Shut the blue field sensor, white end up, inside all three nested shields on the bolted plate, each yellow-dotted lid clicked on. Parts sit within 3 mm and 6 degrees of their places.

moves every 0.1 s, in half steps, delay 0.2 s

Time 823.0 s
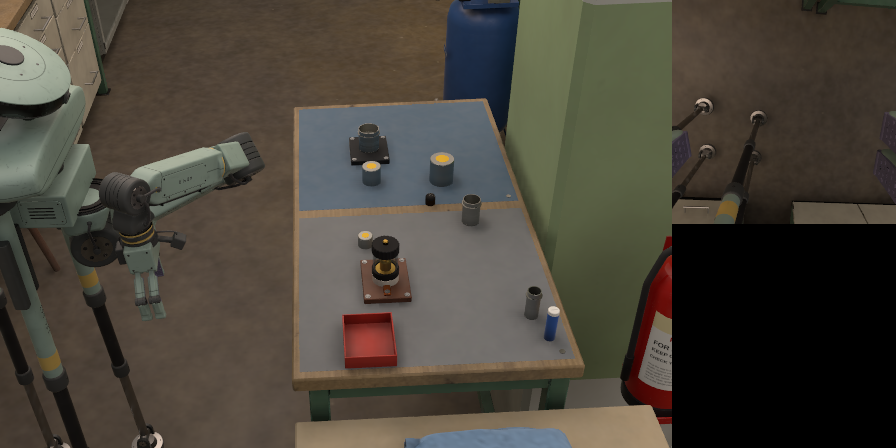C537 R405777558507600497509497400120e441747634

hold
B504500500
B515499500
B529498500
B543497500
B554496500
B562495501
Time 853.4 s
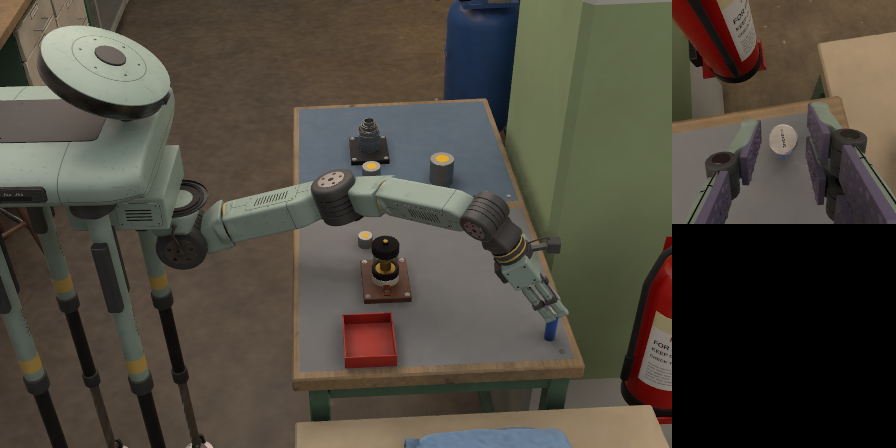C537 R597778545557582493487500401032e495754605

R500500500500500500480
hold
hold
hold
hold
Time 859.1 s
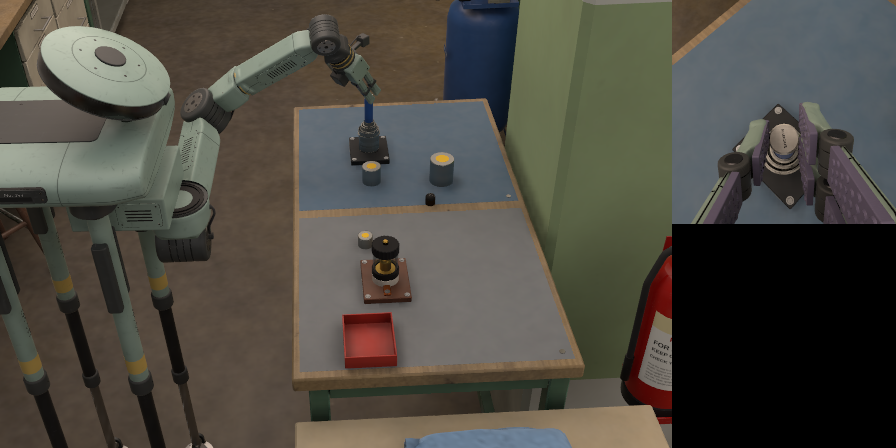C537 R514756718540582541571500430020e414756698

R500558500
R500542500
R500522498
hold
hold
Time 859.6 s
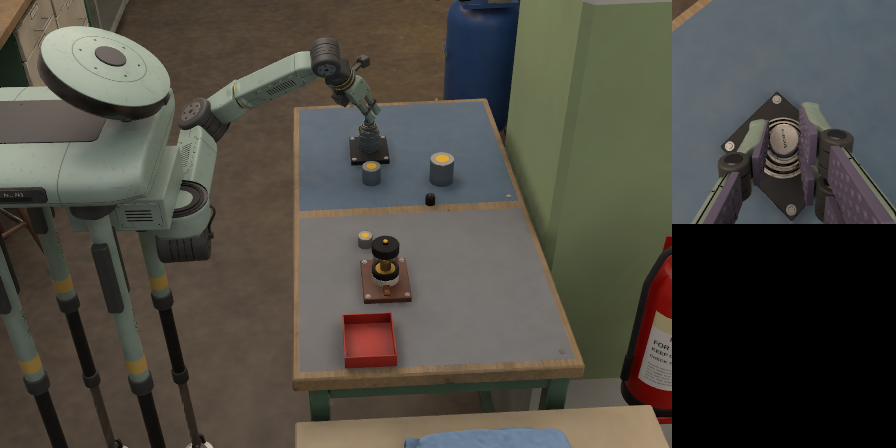C537 R514769718540582541571500430020e411763700

hold
R500502500500500500510
R500502500500500500508
hold
hold
R500490500500500500525
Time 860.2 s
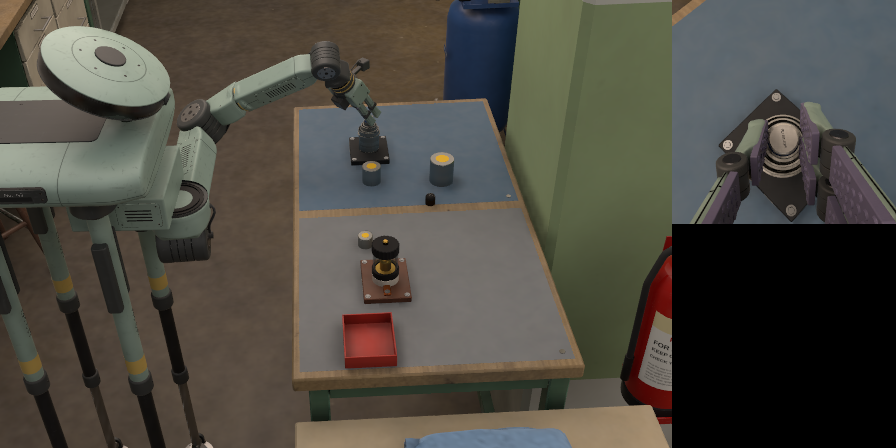C537 R514770718540582541571500430028e411763700

R500474500
R499468490
R496472472500502500500e508490498
R495486446500506500500e494482496
R493498418498512502500e482472493
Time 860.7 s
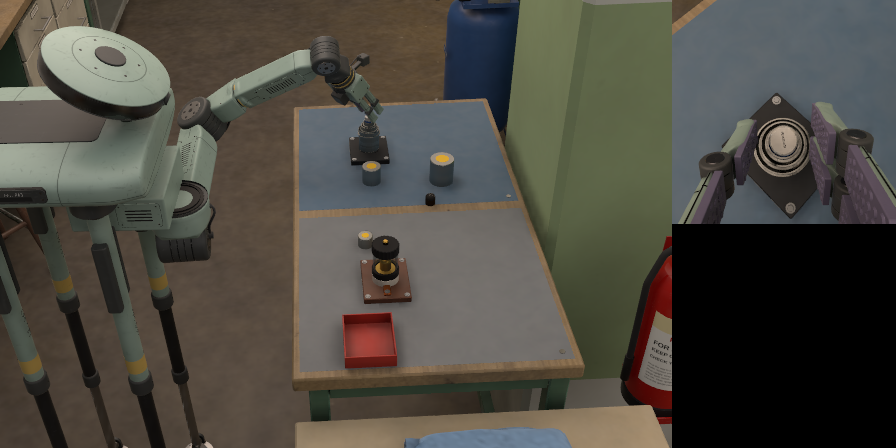C537 R514765717541582541571500430046e412761700

R488508401498514502500e482476493
R488514397498516502500e492496498
R490518396498518502500
R490520392498522502500
R490520394498522502500
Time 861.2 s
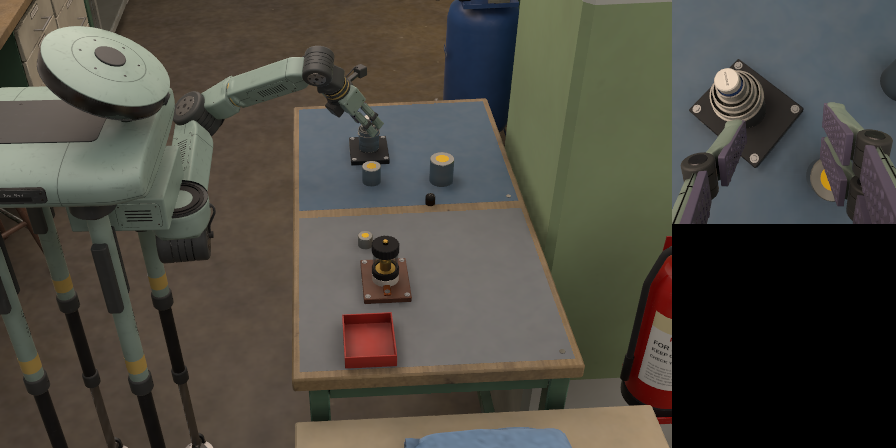C537 R511765694544582536563500422054e409757699

R490522392498522502500
R490524392496522502500
R490522396496524502500
R490520394498524502500
R490522392498522502500
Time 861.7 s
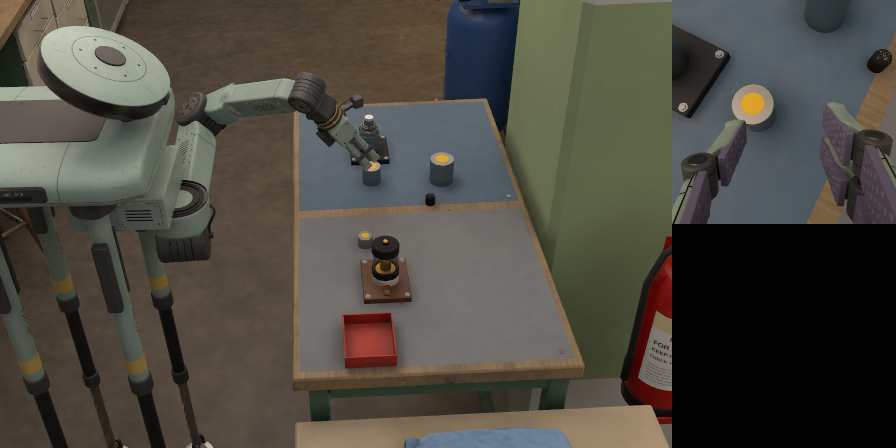C537 R509771667549583526547501412054e413758699

R490520392498522502500
R488518397498520502500
R488518395498518502500
R490518396498516502500e561480483
R491518410498514502500
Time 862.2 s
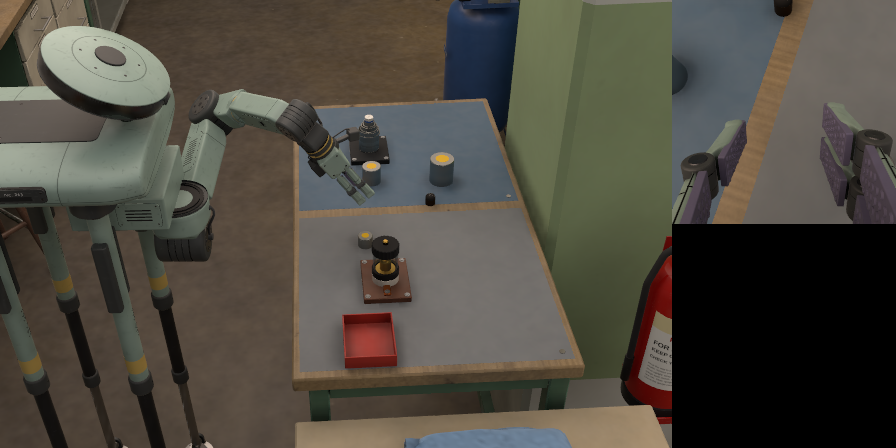C537 R505776639552584516529501404054e424754697

R492518428498510502500
R496514456
R499506480498502500500
hold
hold
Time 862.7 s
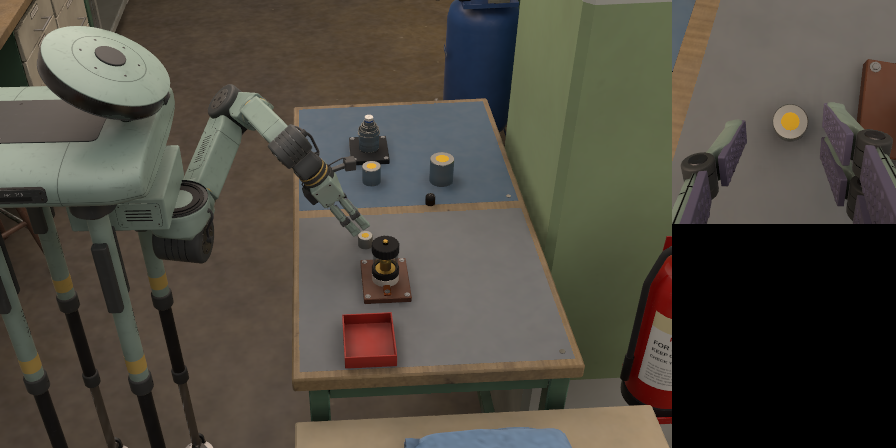C537 R504780621552585512521500402054e434749693

hold
R508518502
R514538503
R518550505
R518548505500500500490
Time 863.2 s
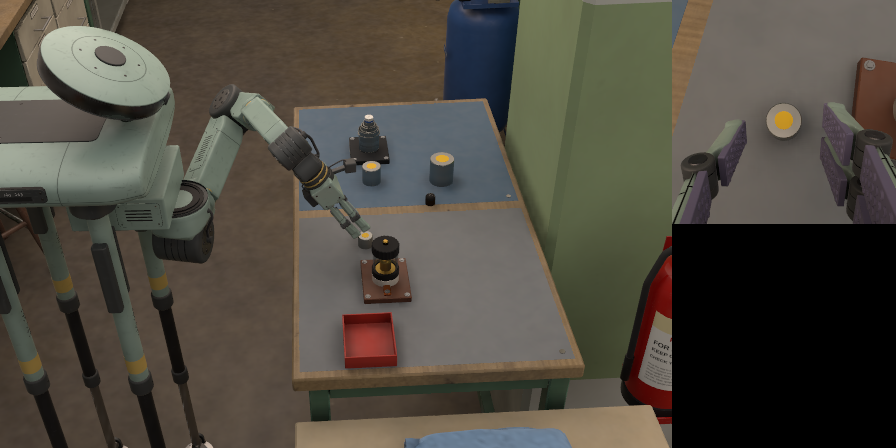C537 R504782621552585511521500402054e434751693

R514538503
R508526502
R502512500
hold
hold
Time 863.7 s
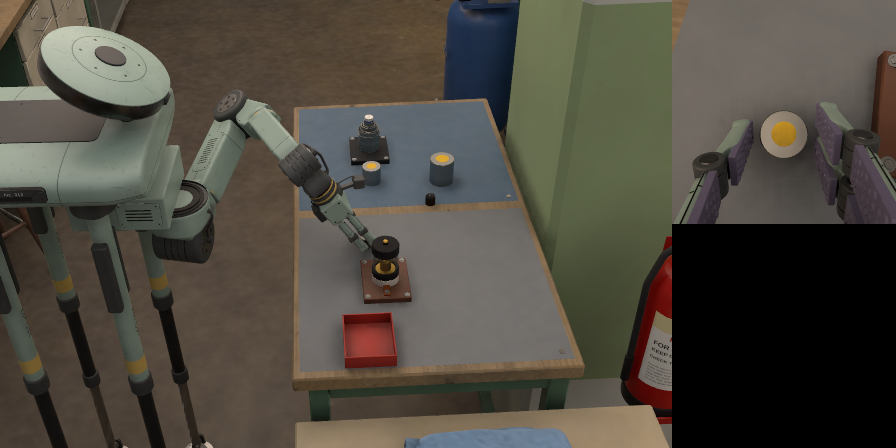C537 R508792622552585511521500402044e435755694

R500500500500500500478
hold
hold
hold
hold
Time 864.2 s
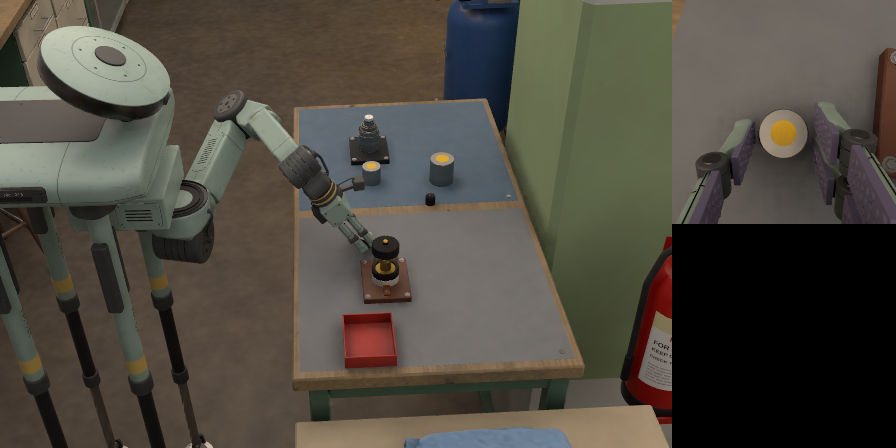C537 R508792622552585511521500402034e435755694

hold
hold
hold
R500486506
R501472514500498500500
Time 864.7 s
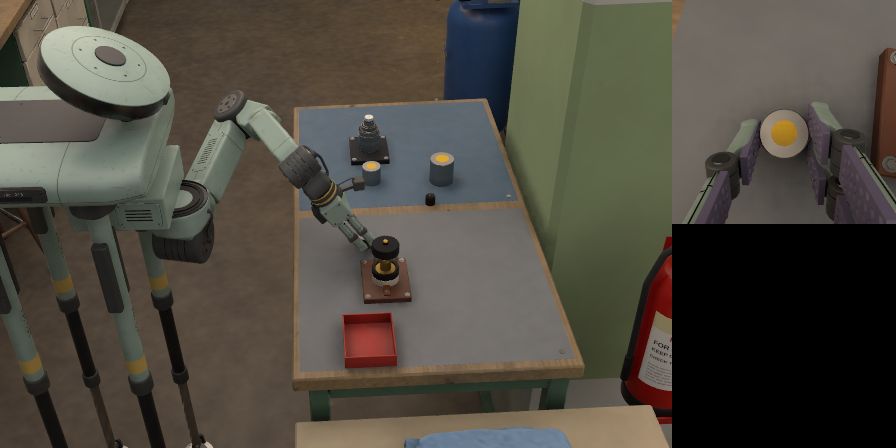C537 R508792622552585511521500402032e435755694

R502462542500494500500
R504462570500492500500
R505462594500488500500
R506460604500482500500
R506458608502480500500
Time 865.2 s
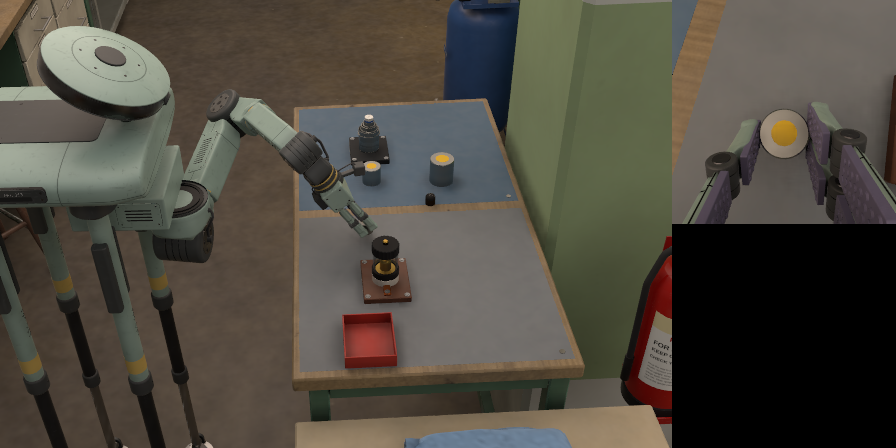C537 R509785632551585513525500403032e426756697

R506458608502478500500
R506458610502476500500
R506458608500476500500e472498502
R506460608502476500500
R506460610502476500500
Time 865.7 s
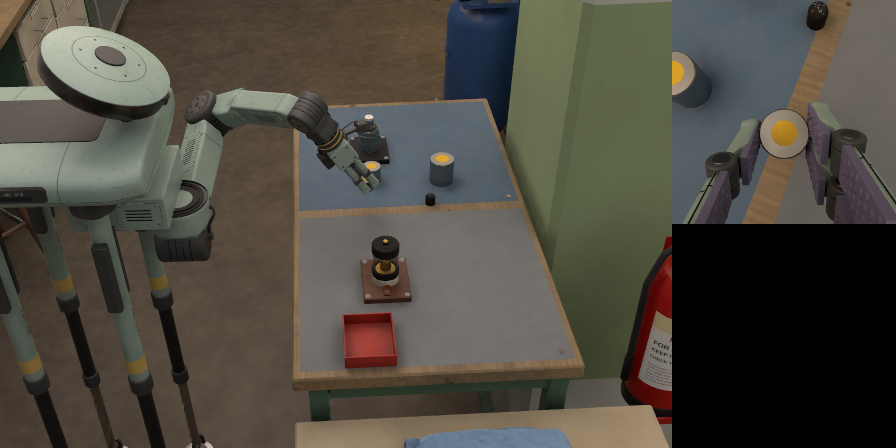C537 R510774660548585522542500409032e415756698

R506462610502476500500
R506464610502476498500
R506470610502478498500
R506472612502480498500
R506482610502482500500
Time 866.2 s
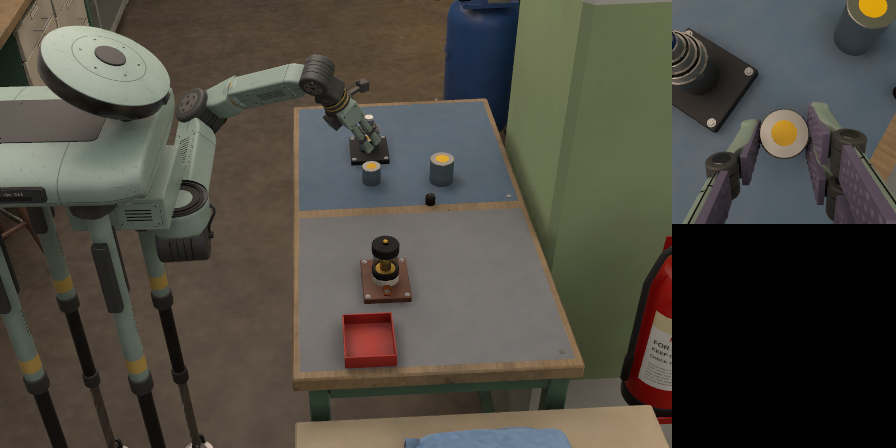C537 R512765689542585531560500420032e411754698

R506490610502484500500
R507502590502488500500
R506508566502492498500
R504508534
R501502512
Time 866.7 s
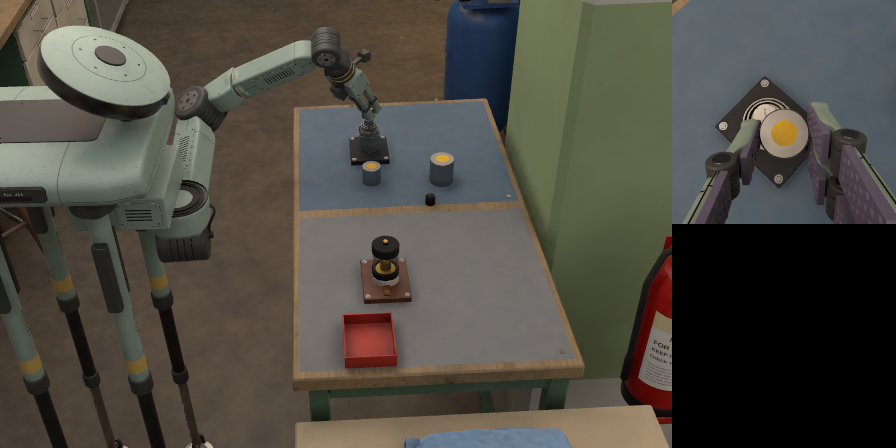C537 R513762715537585537570500429032e412753698

hold
hold
R502500498
hold
hold
R500500498
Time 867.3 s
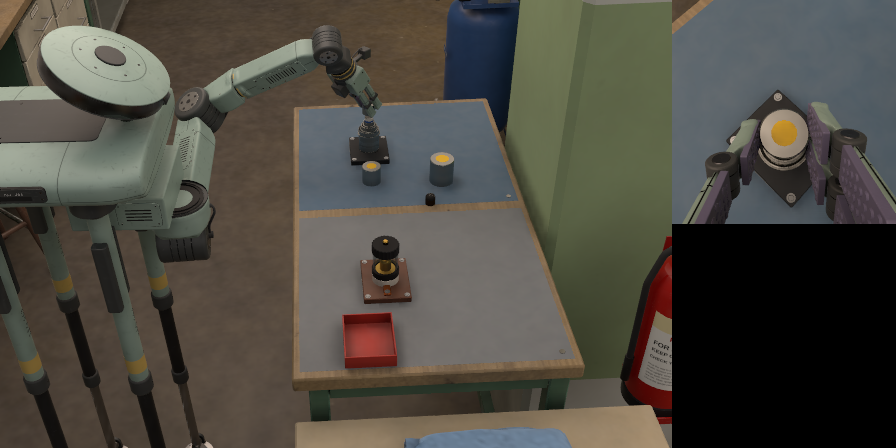C537 R514763718537585538571500430032e412754698

hold
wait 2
R500514500
R500526500
R500530500
R498524500
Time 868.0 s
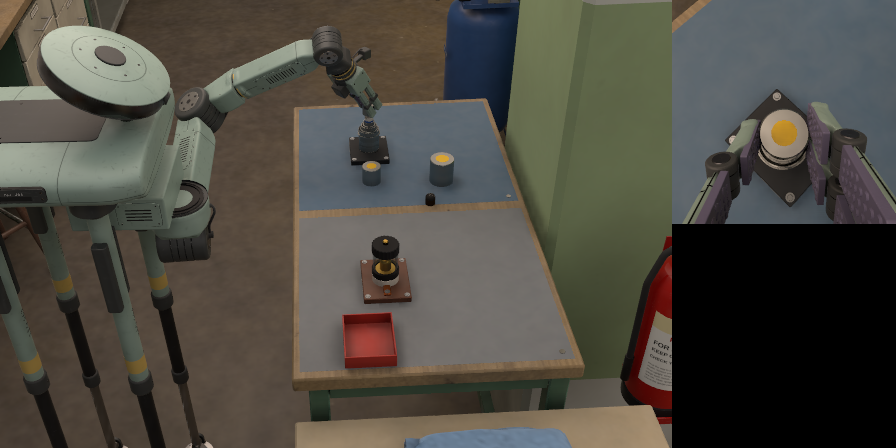C537 R514764718538585538571500430032e411755698

R498522500
R500520500
R502518500
R500516500
R500518500
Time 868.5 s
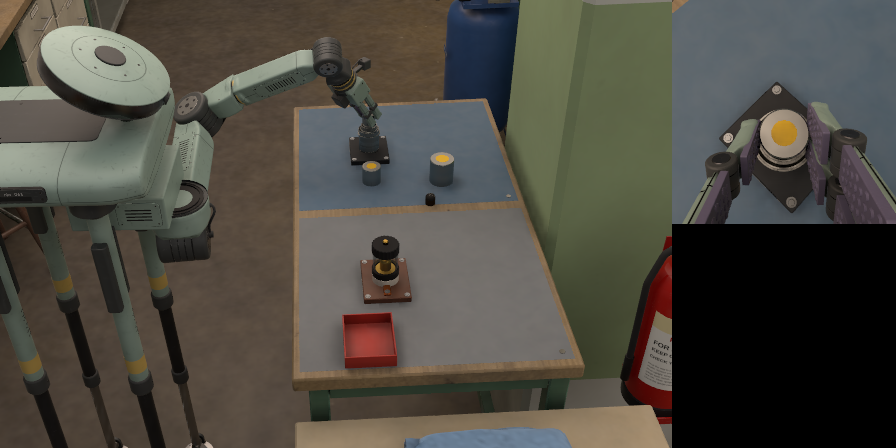C537 R514770718538584538571500430032e410758699

R500522500
R502522500
R502520502
R502512502496500504500
R502504500
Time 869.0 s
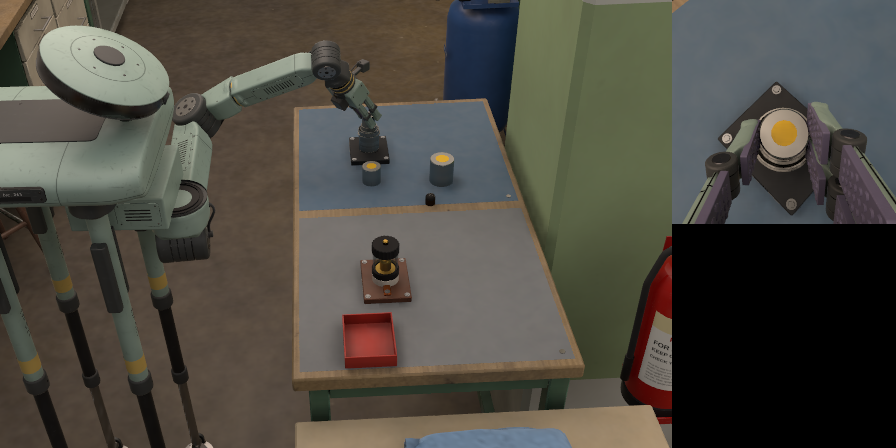C537 R513771718539584539571500430032e409758699

R502502500
hold
hold
R500502498500500500510
R500502498500500500508
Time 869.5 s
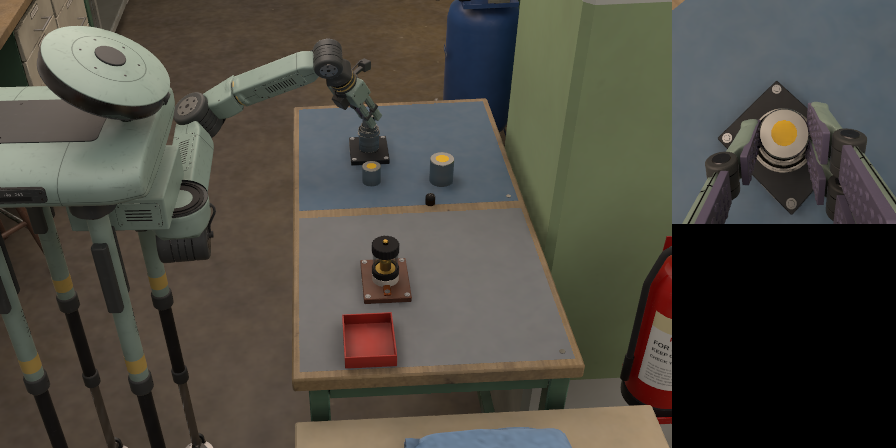C537 R514771718537585538571500430032e410758699

hold
hold
hold
hold
hold
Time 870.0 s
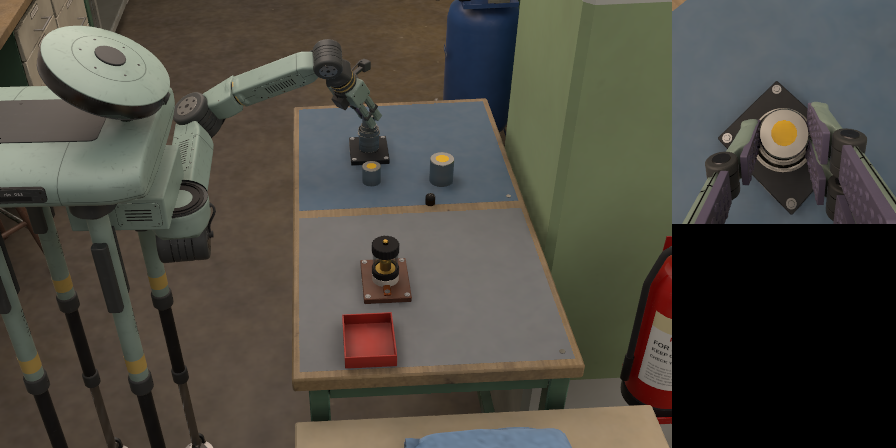C537 R514771718538584538571500430035e409758699

hold
R500490500500500500526
R500472500e512490497
R500458496
R499456490500502500500
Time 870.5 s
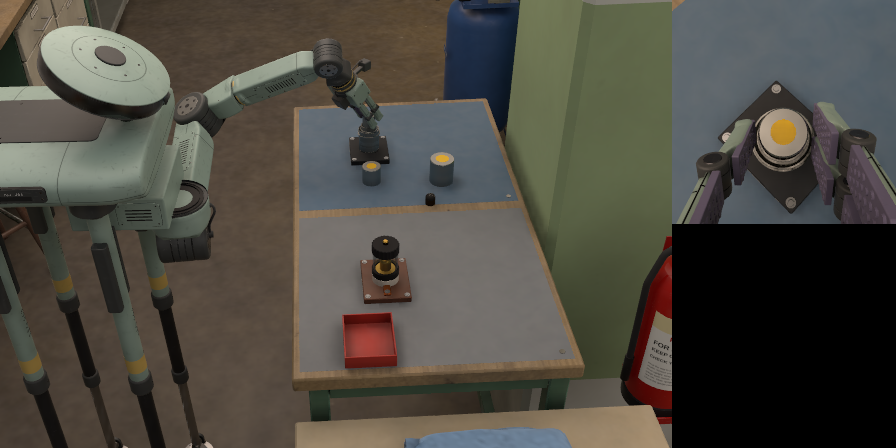C537 R514769718537585538571500430045e410757699

R498472470500504500500
R497498442500508500500
R493522420502512500500
R491536410502514498500
R491540404502516498500
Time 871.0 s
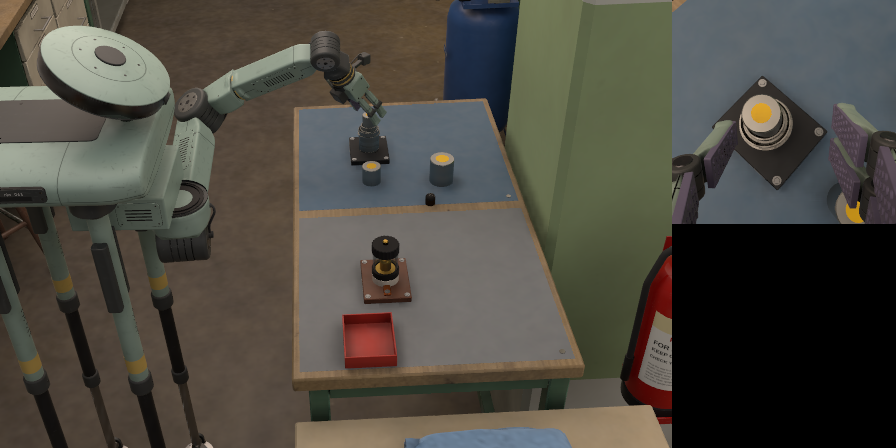C537 R513764707540584536567500426066e410755698

R492542402500516498500
R495538412500514498500
R494532430500510498500
R496520458
R499510480
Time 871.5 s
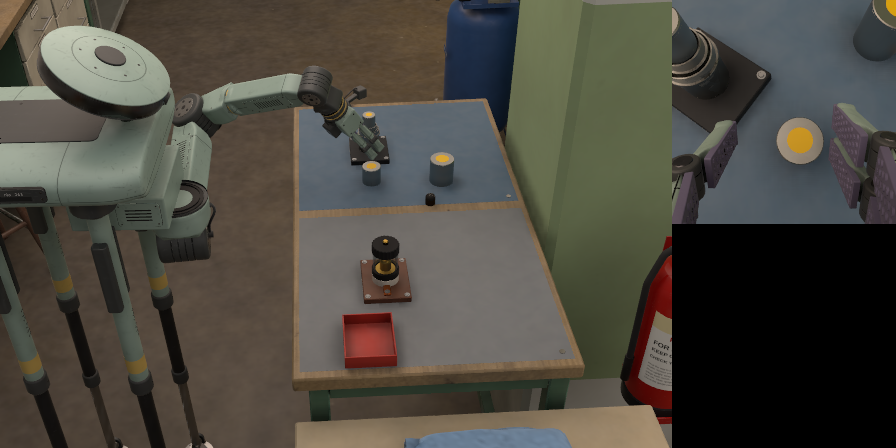C537 R511774684546582533558500419066e408759699

R500504496498502502500
hold
hold
R506520506
R513544509
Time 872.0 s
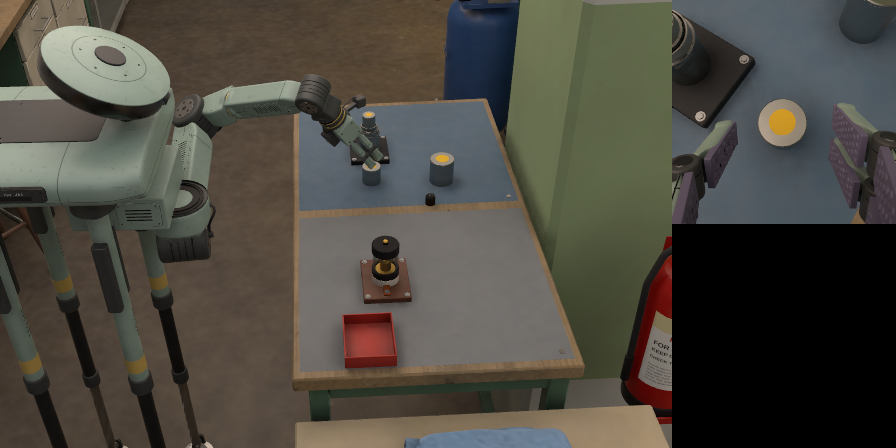C537 R511775682546583532557500418066e408759699

R515558513
R515558513500500500490
R511546509
R508532504
R504516502
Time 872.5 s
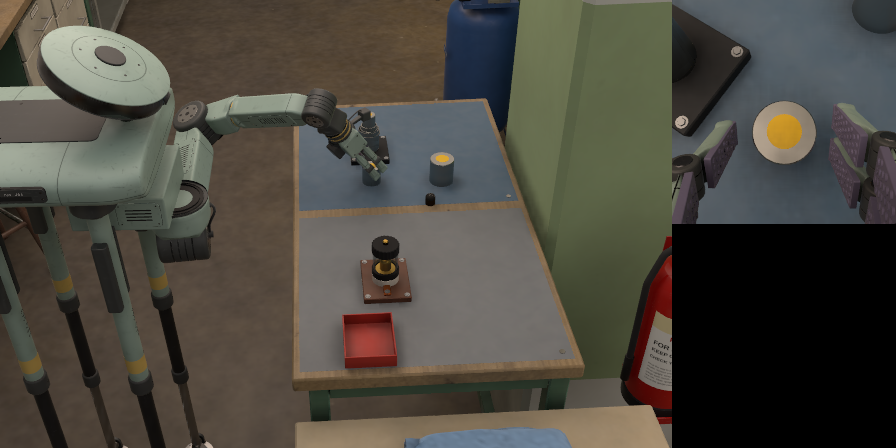C537 R514788685545583532557500418063e409766701

hold
hold
R500500500500500498478
hold
R500500500500500500500
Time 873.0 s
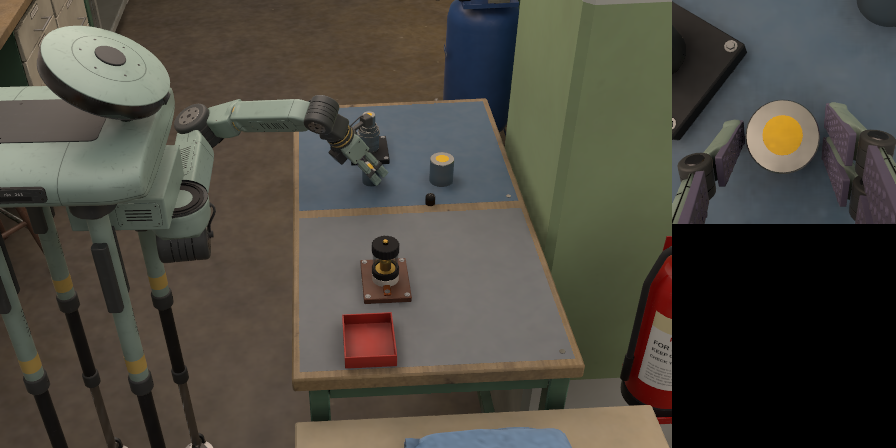C537 R515790685546583532557500418053e408767701

hold
hold
hold
hold
hold
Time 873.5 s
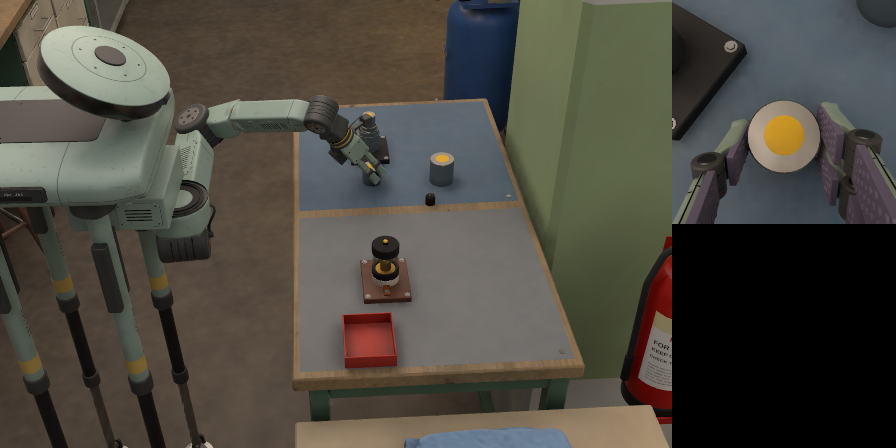C537 R515790685546583532557500418045e408767701

hold
hold
R498500502
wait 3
R500480500
R498458504500498500500
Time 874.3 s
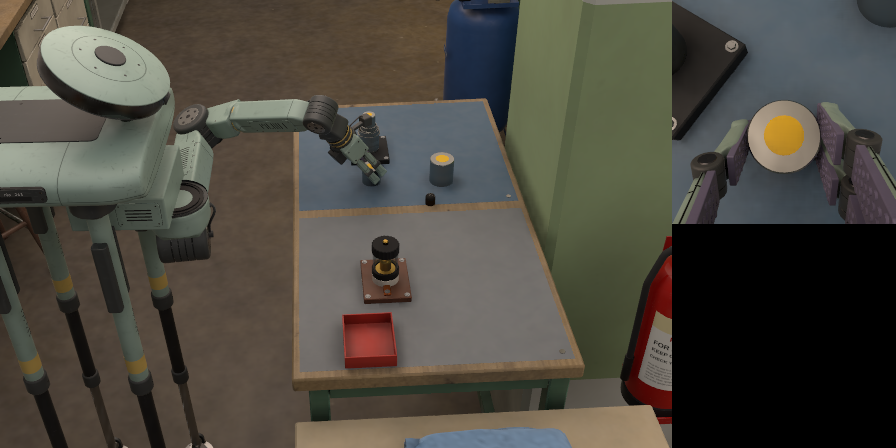C537 R514790685546583532557500418045e408767701

R499430516500494500500
R500414532500492500500
R501412546500490500500
R499414560502486500500e511462489
R500422568502486500500
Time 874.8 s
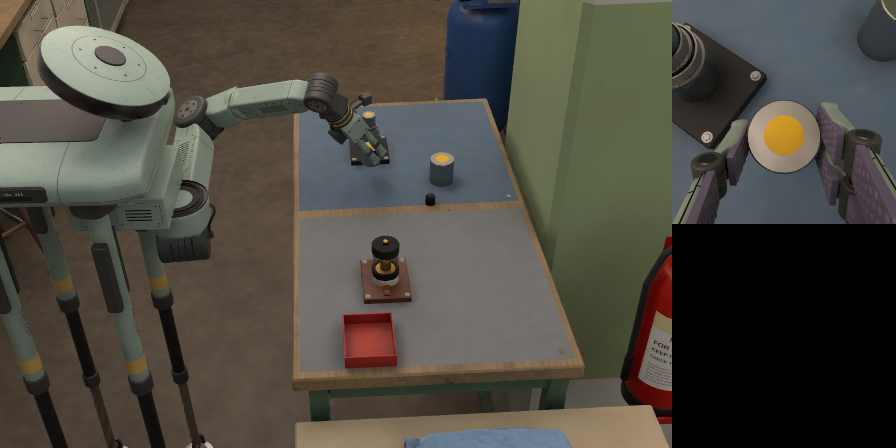C537 R514773691544583534561500421045e410758699

R500430576502486500500
R499446582502488498500
R499466582502490498500
R498492570502492500500
R499508554502494500500
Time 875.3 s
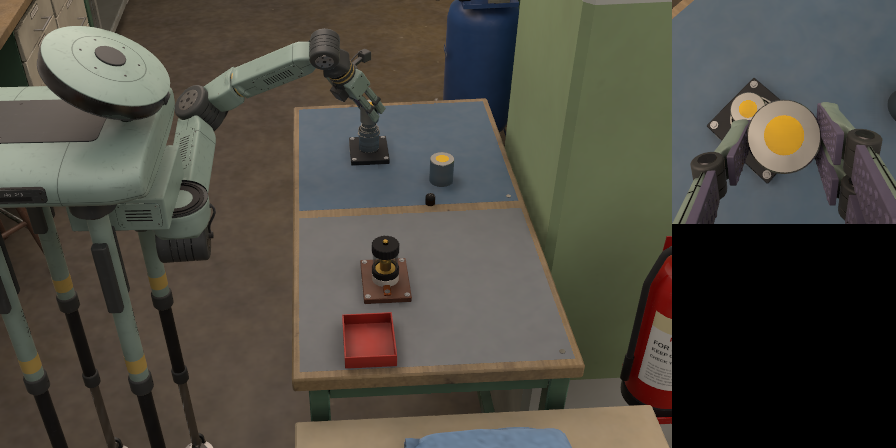C537 R514757711540583538570500428045e412751697

R500510530
hold
R500500500
hold
R500504500
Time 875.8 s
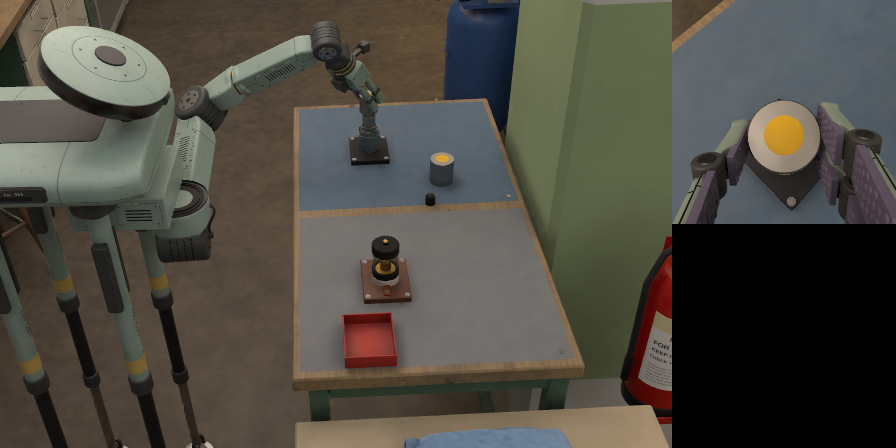C537 R514759718539583540571500430045e412752697

R500520498
R500538498
R500548498
R500542500
R500532500
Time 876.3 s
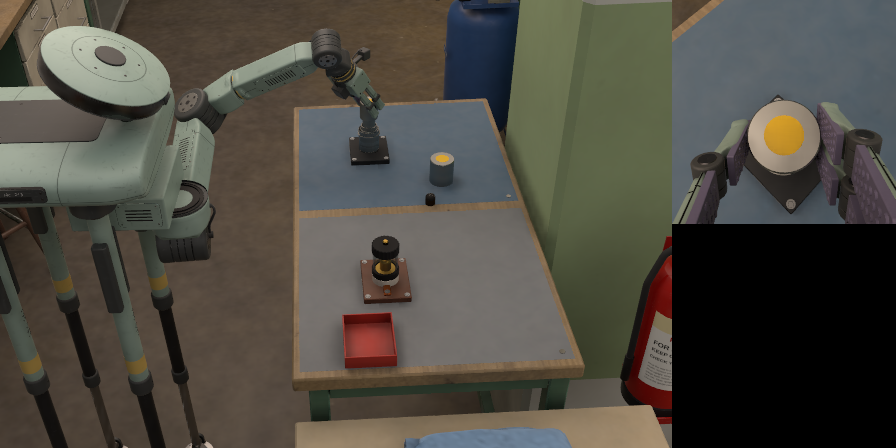C537 R514765718539583540571500430045e410756698

R500524500498500500500
R498520498
R500518498
R500518500
R500522500
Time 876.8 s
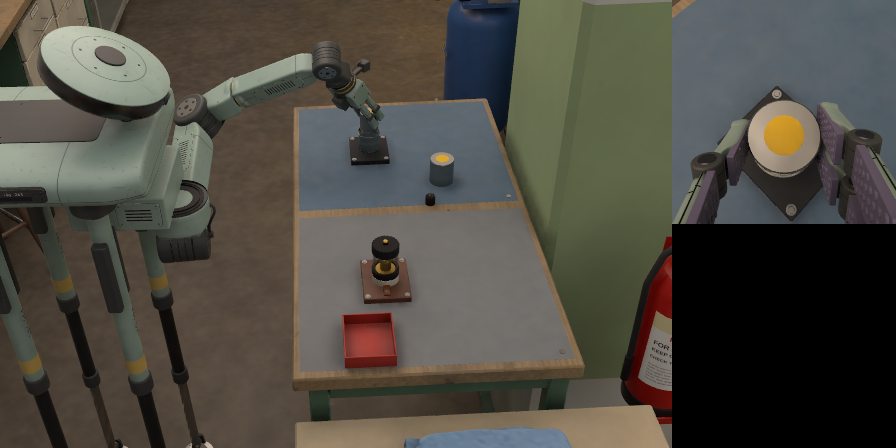C537 R514771718540582540572500430045e409759699

hold
hold
R502510500
R502502500
R500500500
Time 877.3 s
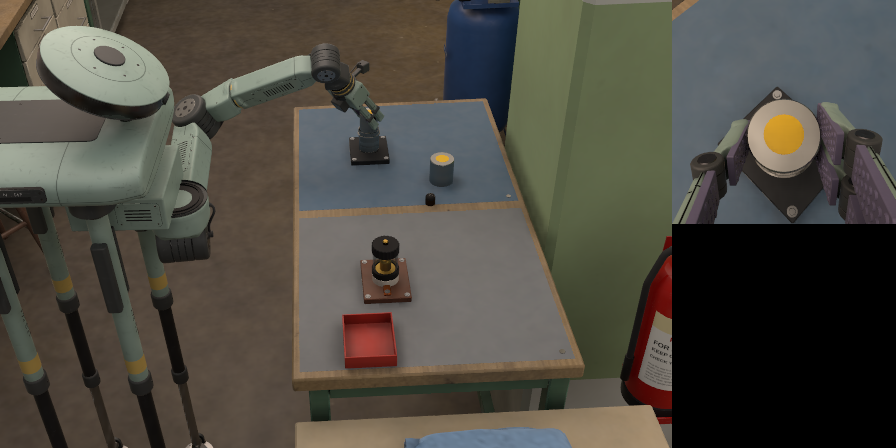C537 R514771718540582541571500430045e408759699

hold
hold
R500502498500500500510
R500502498500500500508
hold
hold
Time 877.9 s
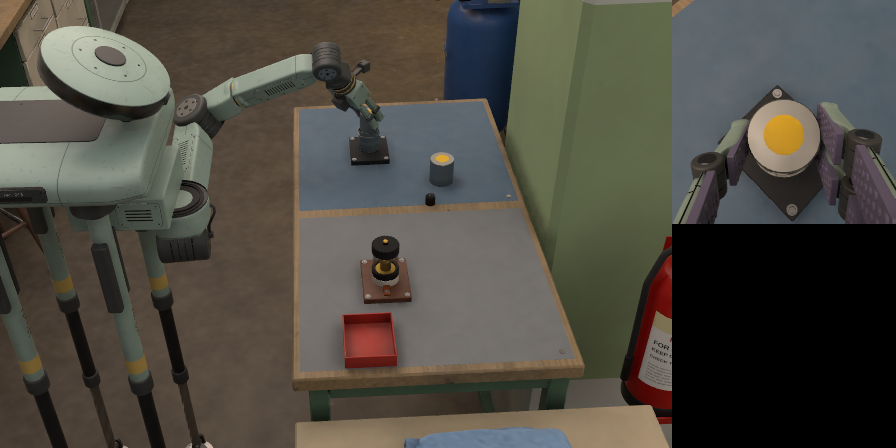C537 R514771718539583540571500430047e409759699

R500488502500500500525
R500470502
R502456498
R502450498
R513458489500504500500
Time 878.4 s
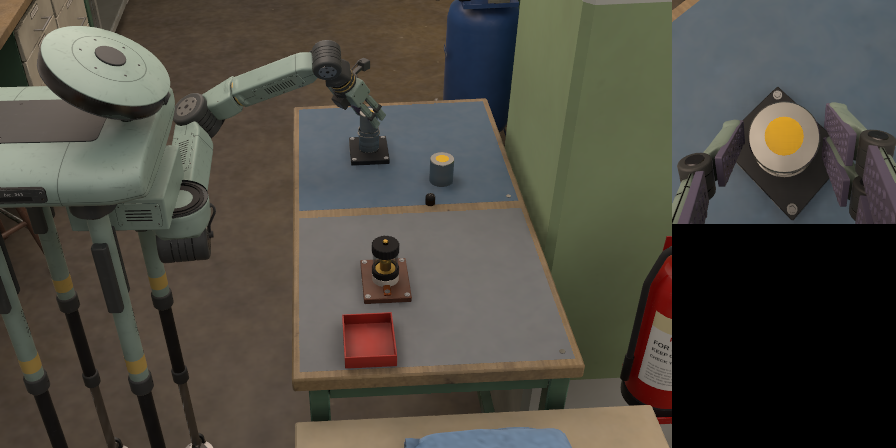C537 R514768718539583540571500430063e410756699

R530470472500506500500
R551486453500510498500
R567502440502514498500
R576512434502518498500
R576514432502522498500
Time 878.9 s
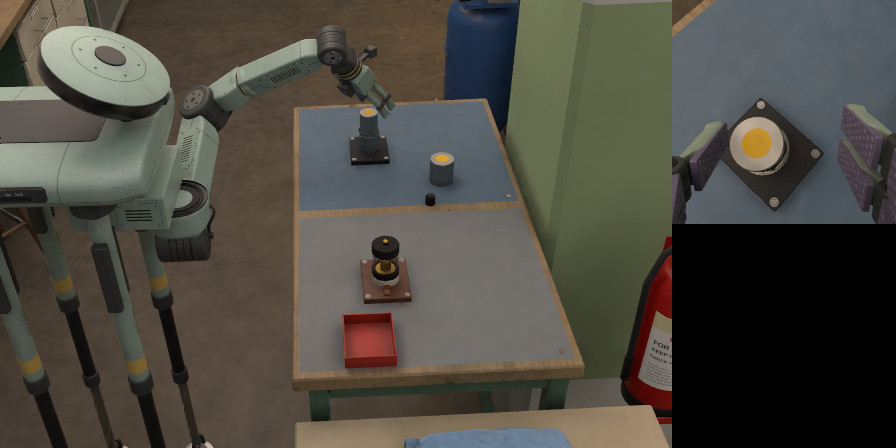C537 R522760711542583538567499426078e419752697

R576518430502524498500
R576518432502522498500
R576522432500520498500e563514488
R574524432500518498500e559518489
R563526442500516498500
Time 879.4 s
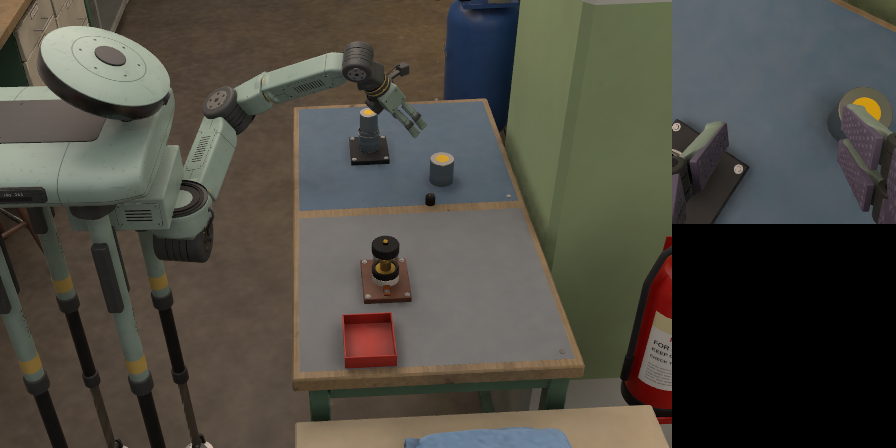C537 R541764694549582531553500415078e434753694

R546528457500510498500
R527522476500506498500
R511510489
R502502498
hold
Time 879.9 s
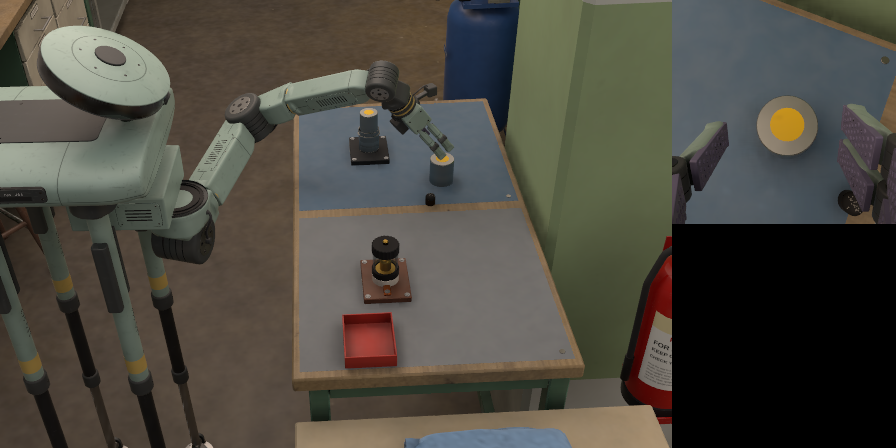C537 R554770682553581526544500410078e443756692

hold
hold
R506524504
R513548509
R519566511
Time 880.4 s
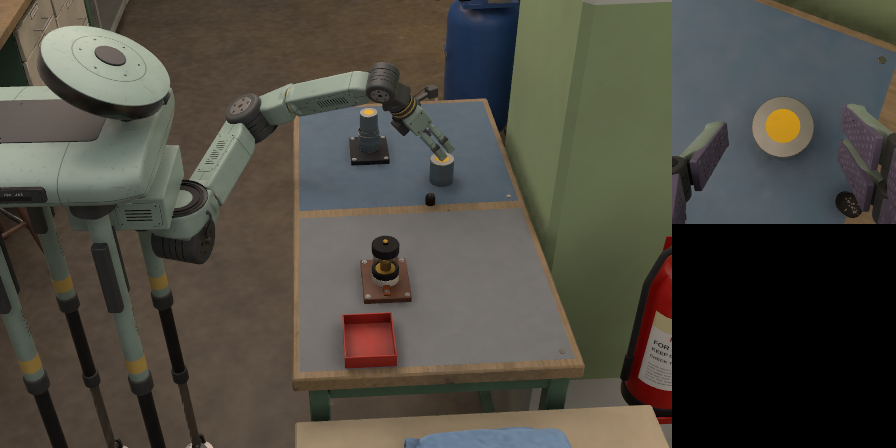C537 R554771682553581526544500410078e443757692

R517564509500500500491
R512552505
R508534504
R504516502
hold
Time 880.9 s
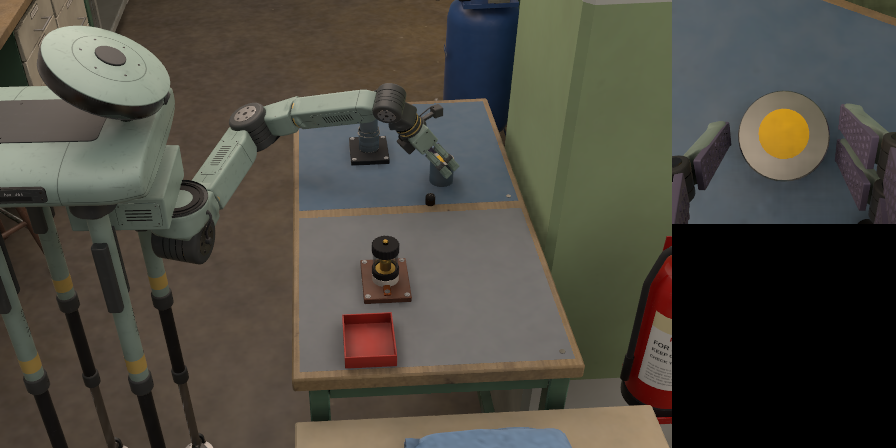C537 R558786684553581526544500410069e443764694

hold
R500500500500500500478
hold
hold
hold
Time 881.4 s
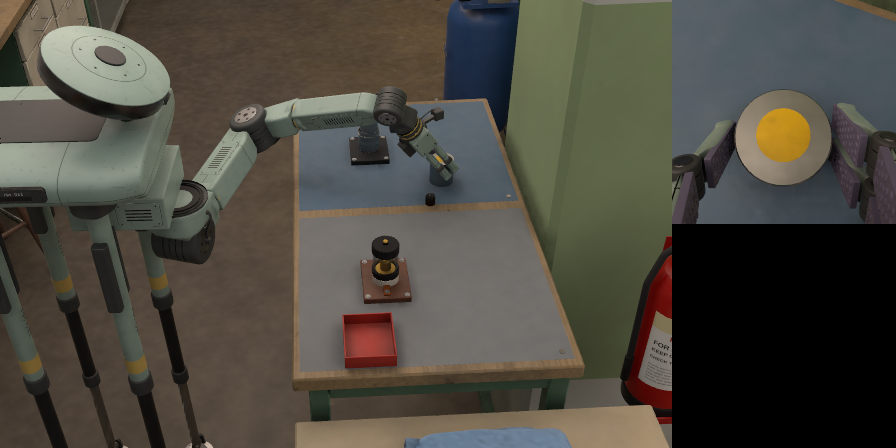C537 R558786684553581526544500410059e444764694

hold
hold
hold
hold
R496484504
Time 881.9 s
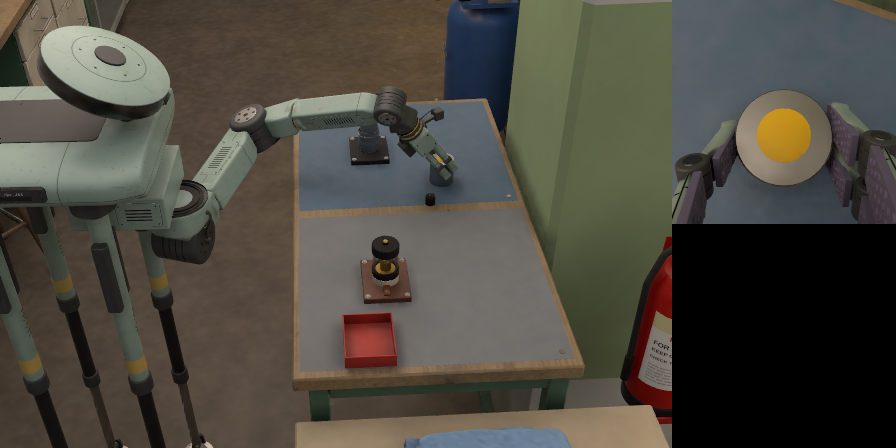C537 R558786684553581526544500410058e444764694

R489466511500498500500
R467444526500494500500
R448432539500490500500
R435428548500486500500
R431424552500482500500
R427424554502480500500
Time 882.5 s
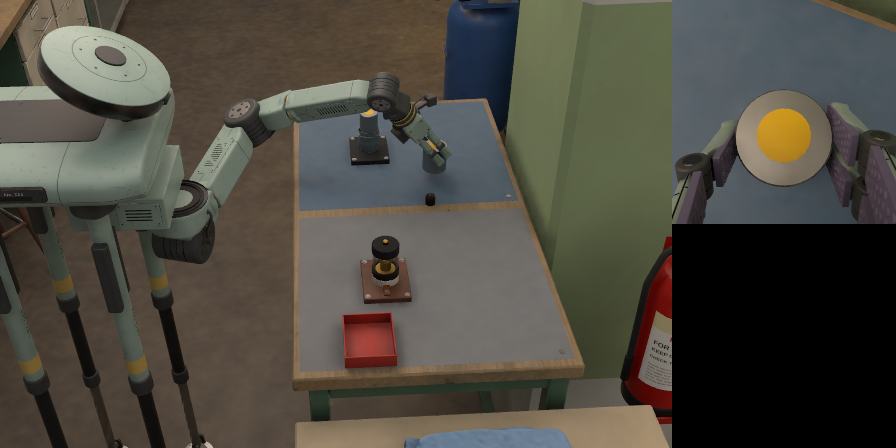C537 R551775690551581528548500412058e437758695

R427426556502478500500
R427432556500478500500
R423436558500480500500
R419452563500482500500
R419470563500484500500
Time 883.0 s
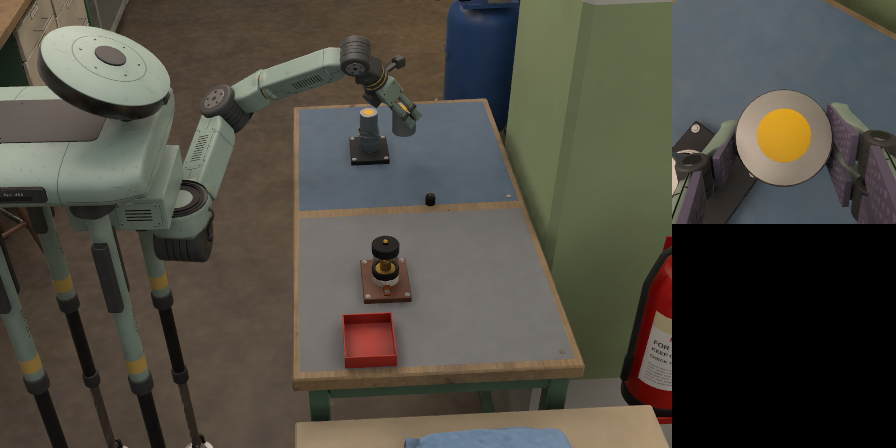C537 R532757705545581537563500423058e424749695

R431492554500488500500
R448510539500492500500
R473512520
hold
hold
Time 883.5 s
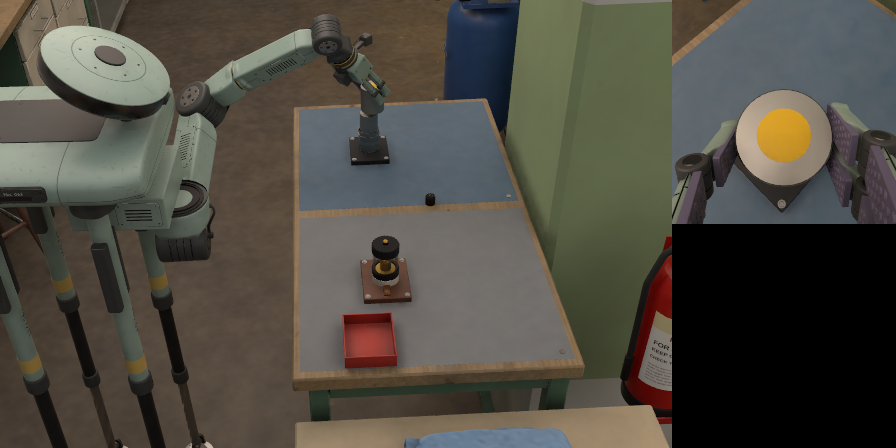C537 R515753718542581541571499430058e411750696

hold
R498516500e500516506
R498536500
R500554500
R500556500
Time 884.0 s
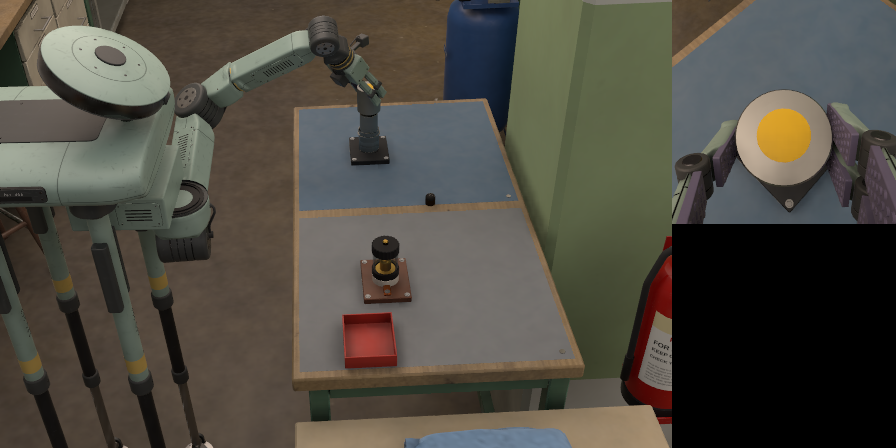C537 R514756718541581541571500430058e411753697

R500546500
R500536500
R498524498
R498520498
R500518500
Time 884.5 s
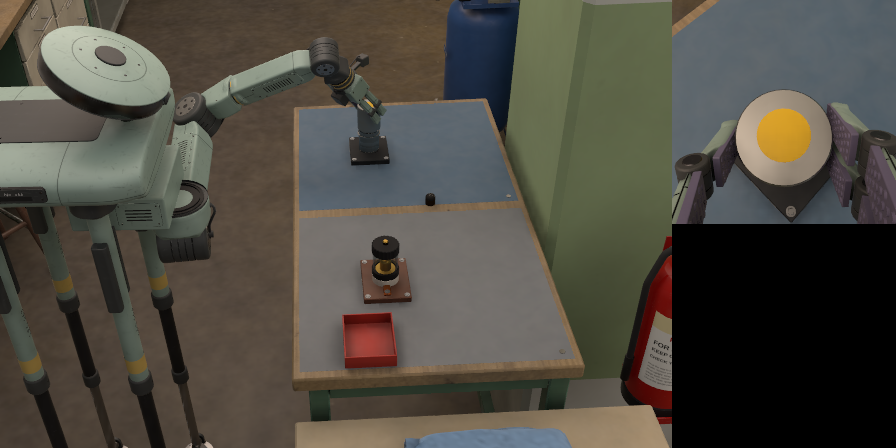C537 R514768718541581542571500430058e408759699

R500516500
R500518500
R500522500
hold
R500518500
